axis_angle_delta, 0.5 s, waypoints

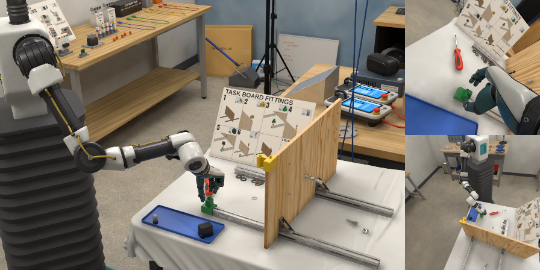R 488 -348 827, 1 0 -100, 81 58 0, 48, tips 15 16 124, 24 78 125, 6 78 125, -10 40 65, -22 39 59. Base. Camera -103 -1890 1853, 32 84 -44, 93 -37 -3

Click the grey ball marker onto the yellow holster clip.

position: 0.0 0.0 1.6; rotation: 0.82 0.57 0.07 0.2; gripper: 4.7; thumb: 0.0 0.0 0.0; index: 0.0 0.0 0.0; middle: 0.0 0.1 0.0; ring: 0.0 0.0 0.1; little: 0.0 0.0 0.0
base: 0.0 0.0 0.0
